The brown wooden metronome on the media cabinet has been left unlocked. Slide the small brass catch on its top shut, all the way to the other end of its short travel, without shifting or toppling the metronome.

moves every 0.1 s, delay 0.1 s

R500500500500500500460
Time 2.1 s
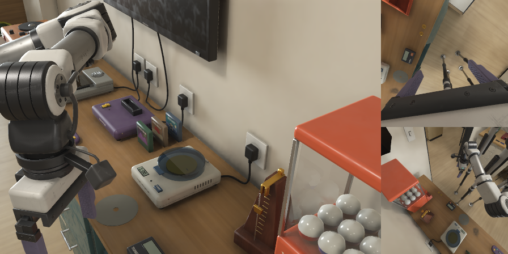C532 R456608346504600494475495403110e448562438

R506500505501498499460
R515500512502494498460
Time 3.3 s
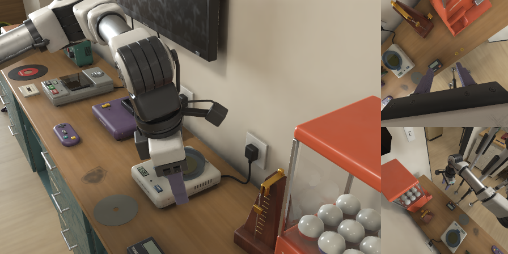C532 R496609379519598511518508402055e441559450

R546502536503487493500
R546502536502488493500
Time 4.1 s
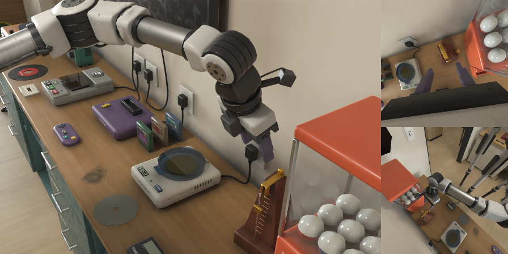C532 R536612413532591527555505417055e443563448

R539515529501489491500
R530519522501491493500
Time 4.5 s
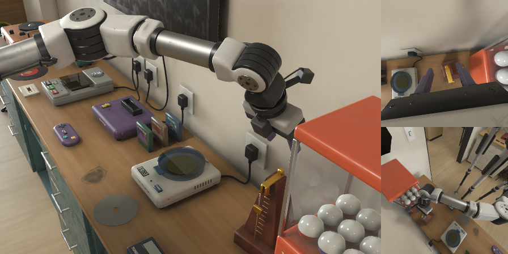C532 R548618423536588532565501424055e446567445

R503506500500499498500
hold
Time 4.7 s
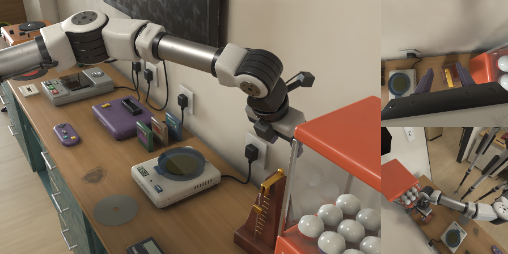C532 R549620424537587533566500425055e447569445

hold
hold
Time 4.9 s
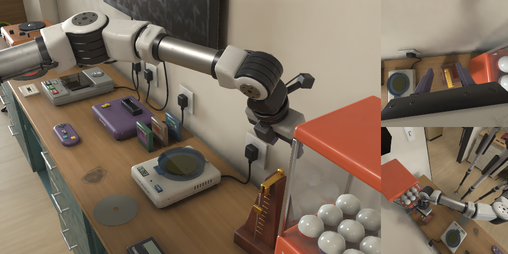C532 R549620423537587533566500425055e447569444

hold
R503510503500499500460
R506520506500498500460
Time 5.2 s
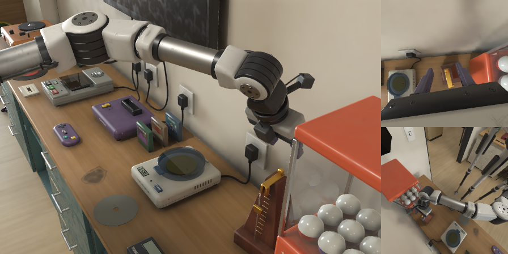C532 R549620423537587533566500425055e447570444

R507529508500498500460
R506530507
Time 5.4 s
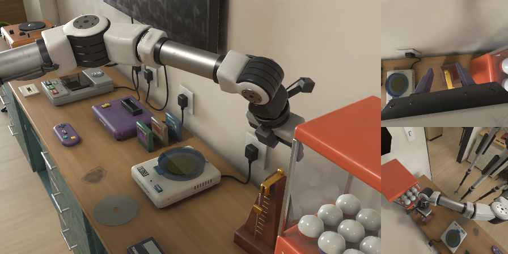C532 R550624424537587534567500426055e448571444

R504525505500499500460
R502517502500499500462
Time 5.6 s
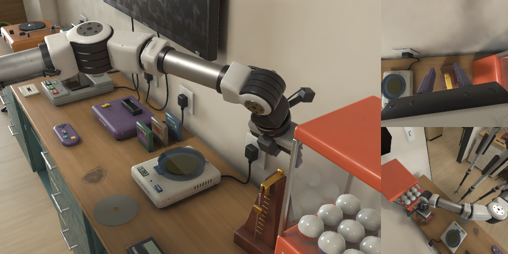C532 R552632426536587534568500427031e449576443

R501509501
R500503500
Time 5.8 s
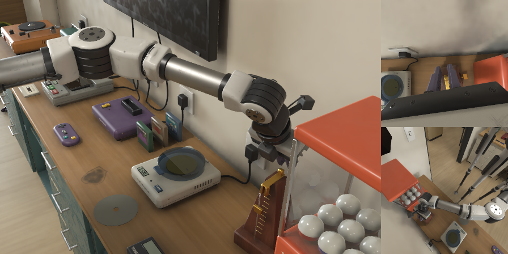C532 R552634427536587534569500427015e449577443

hold
hold
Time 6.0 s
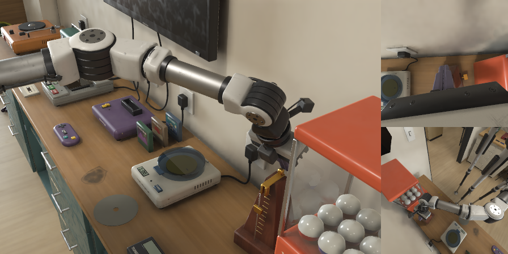C532 R552635427536587534569500427000e449577443

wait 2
R497500497
R493500493
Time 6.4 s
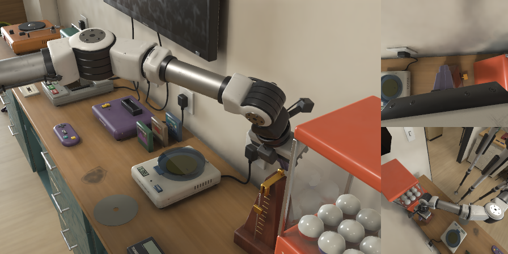C532 R552635427536587534569500427000e449577443

R491499492
R491500492
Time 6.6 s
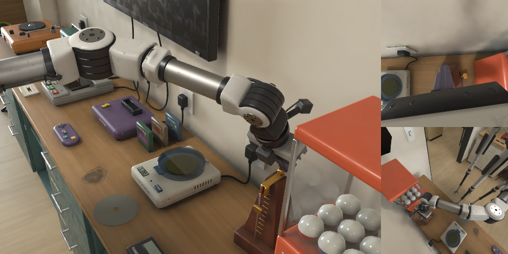C532 R551635425536587534569500427000e449577444

R493500494
R495500496
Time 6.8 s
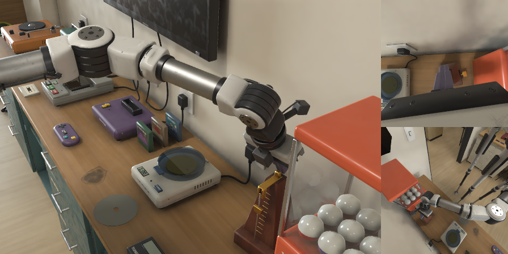C532 R549635424536587534569500427000e448576444

R497500498
hold
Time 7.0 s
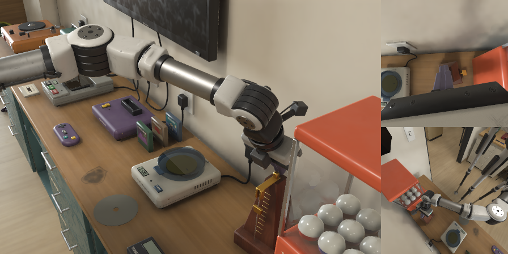C532 R548635423536587534569500427000e448576445

hold
R500501499
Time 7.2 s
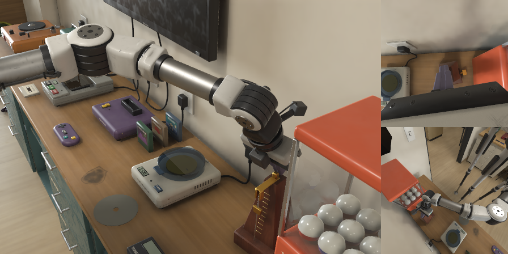C532 R548635423536587534569500427000e448576445

hold
R500498500
R501494501500500500540
R501484501500500500540
